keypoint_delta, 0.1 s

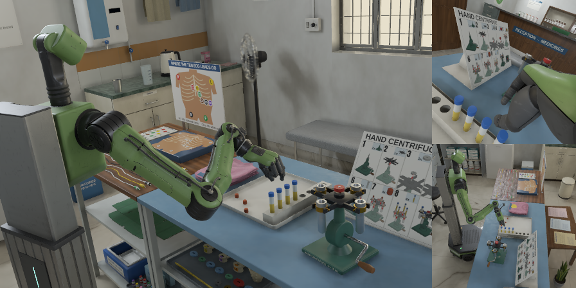R 144 627 1373, 32 94 9, 81 -22 -55, 11, tips 15 28 124, 15 65 126, 6 44 74, -10 40 66. Base. Camera 791, -3 33 94, 100 10 0

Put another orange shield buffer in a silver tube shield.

R456535514489498521485504530t500501500i500500500m500500500r500500500
